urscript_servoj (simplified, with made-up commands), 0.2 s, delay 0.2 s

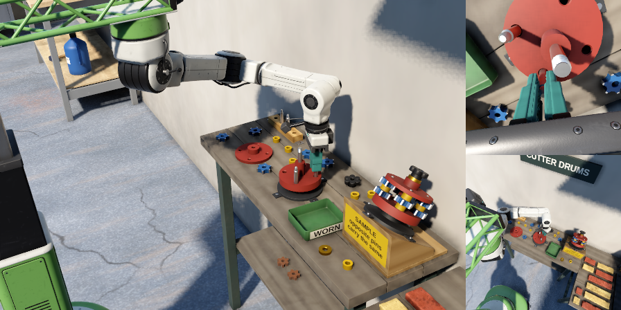R joints -35 70 93 98 -70 -90 -43, 758 -140 89, 0 0 -100, 35 94 0, 11. Torso joints 512. Base. Camera -23 -1310 990, 34 78 -52, 90 -44 -7
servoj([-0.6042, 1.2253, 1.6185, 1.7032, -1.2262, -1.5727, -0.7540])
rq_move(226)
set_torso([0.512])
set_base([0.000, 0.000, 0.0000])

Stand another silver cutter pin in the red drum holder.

servoj([-0.6046, 1.2256, 1.6182, 1.7044, -1.2253, -1.5723, -0.7548])
rq_move(194)
set_base([0.000, 0.000, -0.0001])
